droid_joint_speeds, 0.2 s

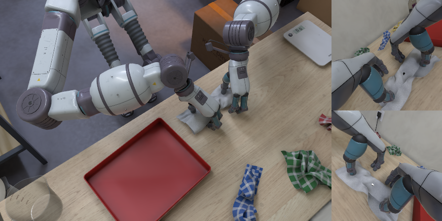R joints 108 44 -66 116 59 -79 51, 735 -65 878, -5 8 -100, 95 31 -2, 61, tips 21 17 153, 30 99 155, 6 99 155. L joints 111 44 -69 116 59 -78 53, 739 55 881, -4 -8 -100, -95 30 1, 63, tips 22 -15 154, 30 -99 155, 6 -99 154. Torso joints 279. Base. Camera 1069 -467 1790, -41 29 -87, 58 82 0

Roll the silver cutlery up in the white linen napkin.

[0.00, 0.00, 0.00, 0.00, 0.00, 0.00, 0.00, 0.48, 0.000, 0.000, 0.000, 0.000, 0.000, 0.000, 0.000, 0.000, 0.000, -0.01, 0.02, 0.01, 0.04, 0.00, -0.01, 0.02, 0.47, 0.000, -0.007, 0.000, 0.000, 0.000, 0.000, 0.000, 0.000, 0.000, 0.000, 0.000, 0.000, 0.00]
